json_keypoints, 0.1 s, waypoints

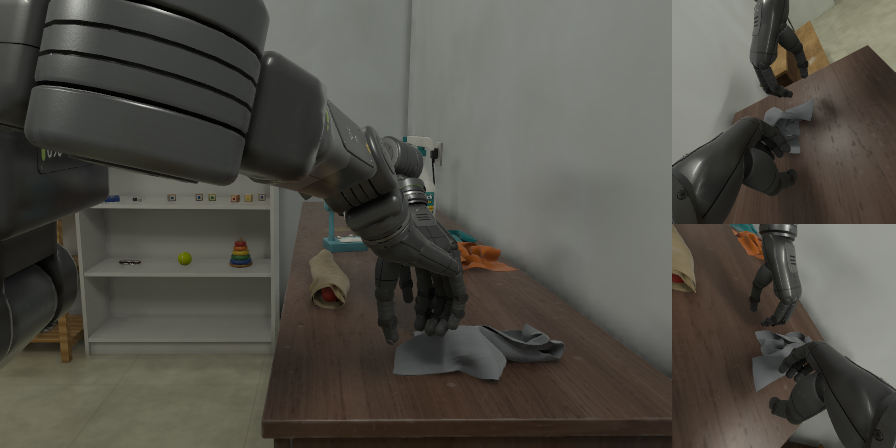R 491 -55 867, 0 0 -100, 80 60 0, 38, tips 15 20 124, 21 74 125, 4 74 125, -12 74 121, -28 76 109. L 528 95 852, 0 0 -100, -35 94 0, 26, tips 15 -26 125, 21 -67 126, 4 -67 125, -12 -68 122, -28 -70 109. Base. Camera 377 -670 1108, 4 98 -18, 100 -4 1
{"right": {"points": [490.9, -55.5, 987.1, 467.6, -72.6, 867.0, 514.4, -37.6, 867.2], "thumb": [14.9, 20.2, 124.2], "index": [21.0, 73.5, 125.0], "middle": [3.8, 73.7, 124.9], "ring": [-12.2, 73.6, 121.4], "little": [-28.0, 75.7, 109.3]}, "left": {"points": [528.2, 95.0, 972.3, 520.0, 116.8, 852.4, 535.9, 74.0, 852.2], "thumb": [14.6, -26.4, 124.6], "index": [20.9, -67.2, 125.5], "middle": [4.2, -66.9, 125.4], "ring": [-12.4, -67.8, 121.5], "little": [-28.0, -70.2, 109.1]}, "base": [0.0, 0.0, 0.000]}

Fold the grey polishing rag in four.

{"right": {"points": [490.9, -55.8, 986.3, 467.7, -72.7, 866.2, 514.3, -38.4, 866.3], "thumb": [15.1, 20.0, 124.2], "index": [21.0, 73.6, 124.9], "middle": [3.8, 73.8, 124.8], "ring": [-12.2, 73.7, 121.3], "little": [-28.0, 75.9, 109.3]}, "left": {"points": [522.0, 90.5, 969.9, 525.4, 109.6, 849.6, 538.1, 68.9, 851.0], "thumb": [14.6, -27.6, 124.6], "index": [20.9, -65.2, 125.5], "middle": [4.2, -65.9, 125.4], "ring": [-12.4, -65.9, 121.5], "little": [-28.0, -68.3, 109.1]}, "base": [0.0, 0.1, 0.000]}
